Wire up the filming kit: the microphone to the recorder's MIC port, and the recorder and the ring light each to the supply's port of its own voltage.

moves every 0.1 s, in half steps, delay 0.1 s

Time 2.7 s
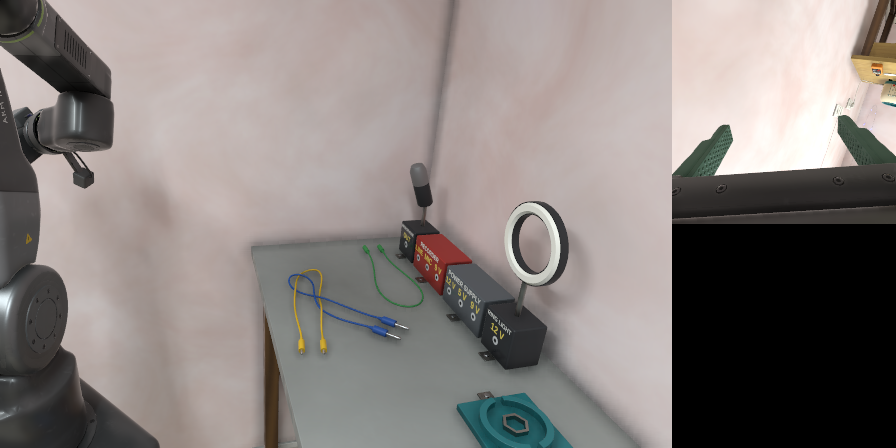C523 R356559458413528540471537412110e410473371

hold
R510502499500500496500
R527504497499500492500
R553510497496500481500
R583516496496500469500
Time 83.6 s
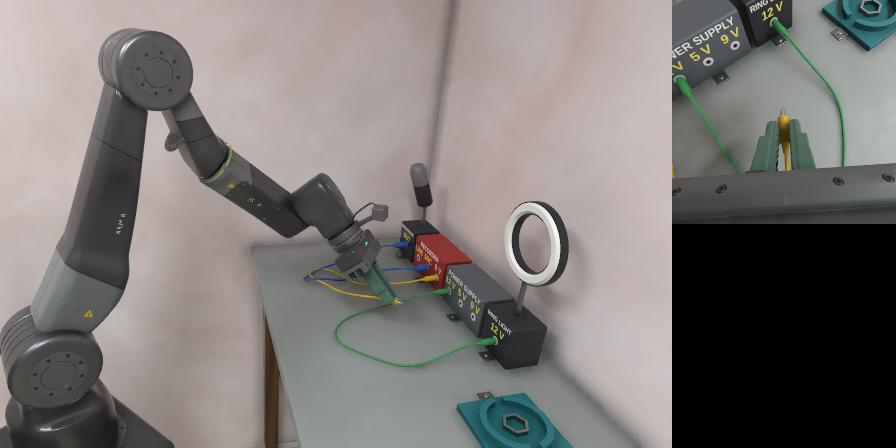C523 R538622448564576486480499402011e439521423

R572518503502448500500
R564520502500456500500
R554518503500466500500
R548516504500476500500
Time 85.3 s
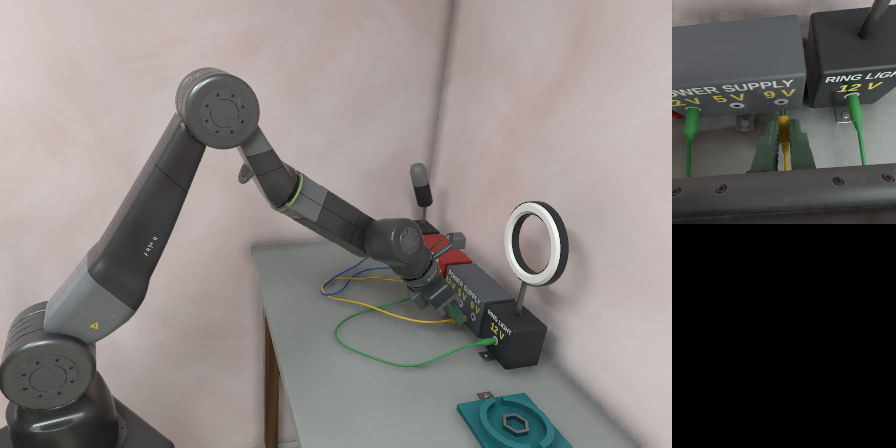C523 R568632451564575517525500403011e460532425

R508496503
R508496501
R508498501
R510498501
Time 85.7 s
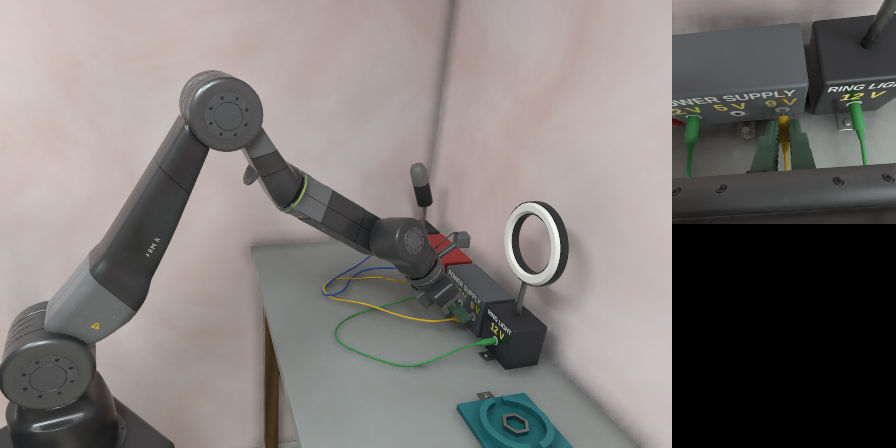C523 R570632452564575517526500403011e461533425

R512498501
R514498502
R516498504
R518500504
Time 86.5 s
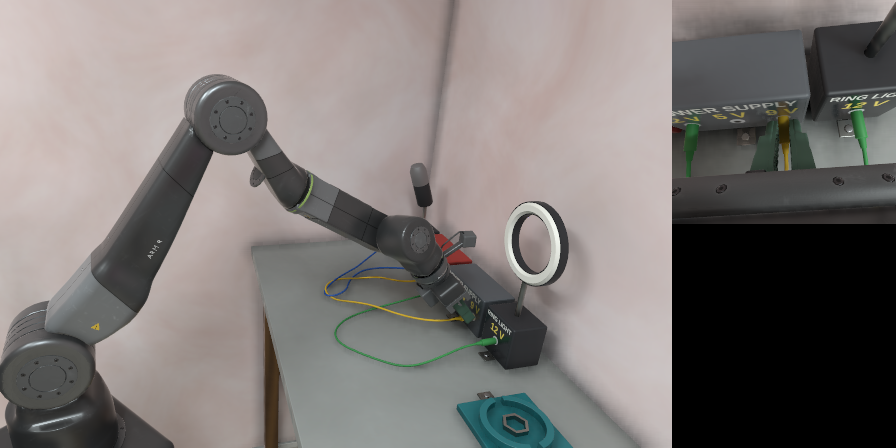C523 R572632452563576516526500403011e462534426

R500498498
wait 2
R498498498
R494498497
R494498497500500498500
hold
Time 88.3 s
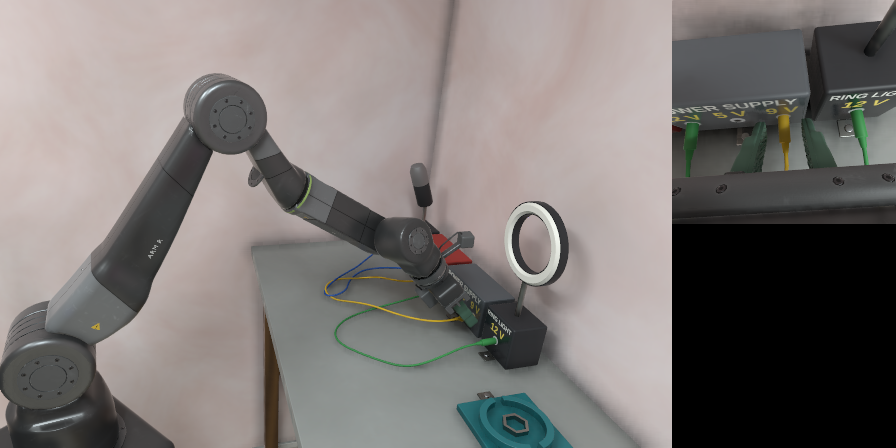C523 R572632452564575517526500403036e462534425

R481480494
R466460496
R452444500500502500534
R435436504
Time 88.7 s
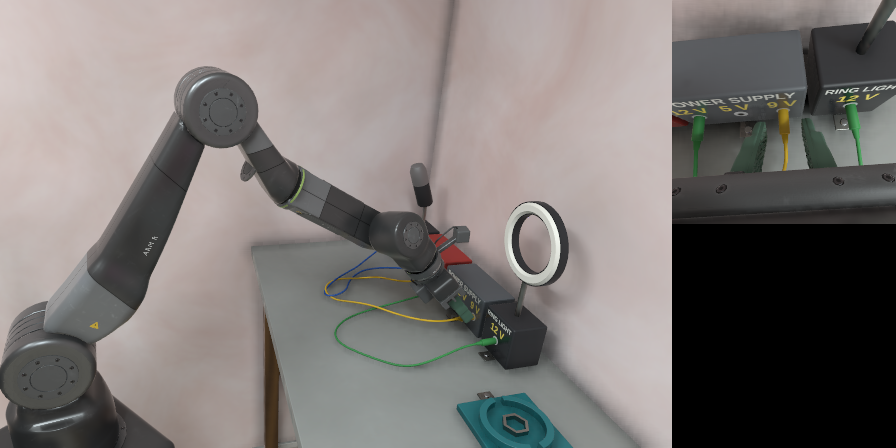C523 R567625452564575517526500403036e454528423

R426434509500500502500
R422438514
R421442518500500502500
R421444522
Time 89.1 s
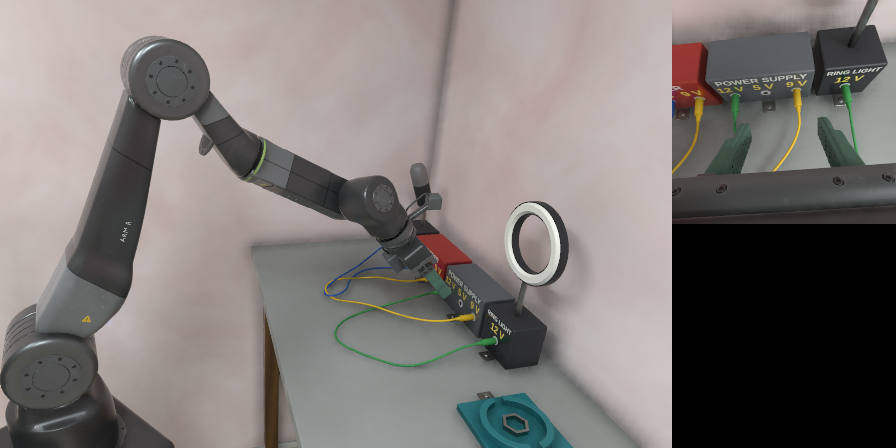C523 R551612455563576516525500403070e437519419

R421448522
R429458519
R443468517500500502500
R462478513
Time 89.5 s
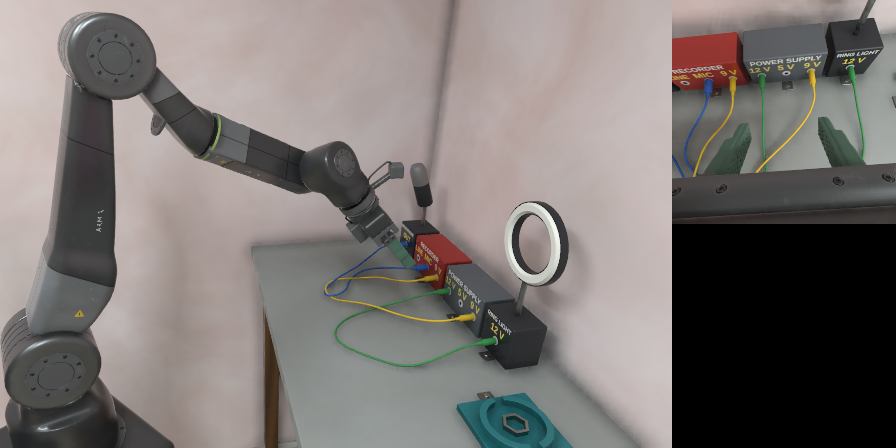C523 R535601460563576516525500403070e424515414

R475486509
R487492504
hold
hold
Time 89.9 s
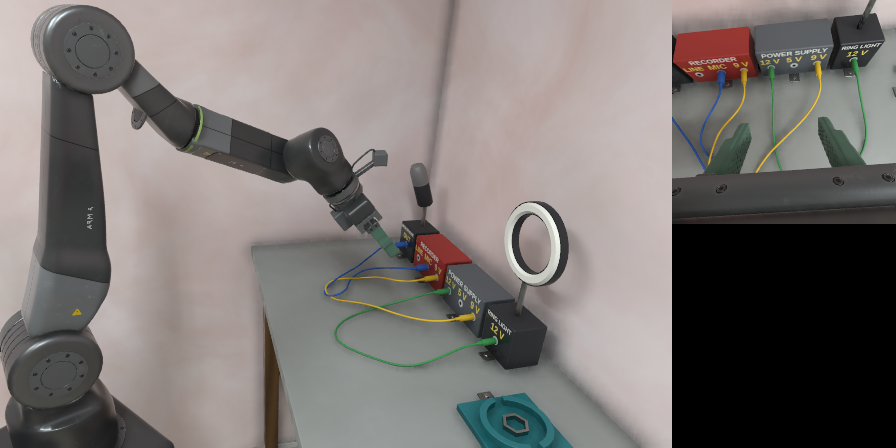C523 R530599461562577516525500403070e421514413

hold
hold
hold
hold
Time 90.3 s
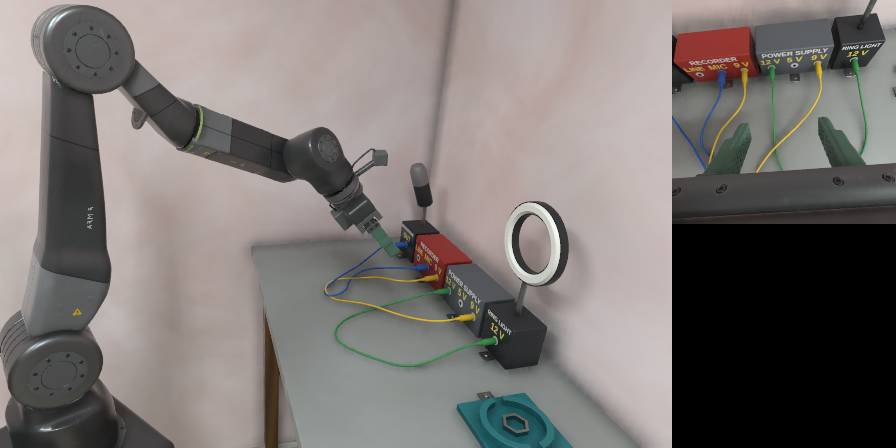C523 R530599461562577516525500403070e421514413

hold
hold
hold
hold
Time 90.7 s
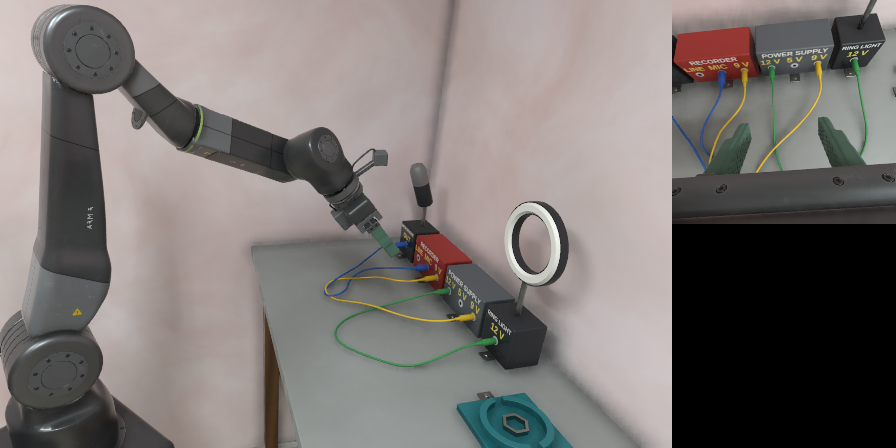C523 R530599461562577516525500403070e421514413

done
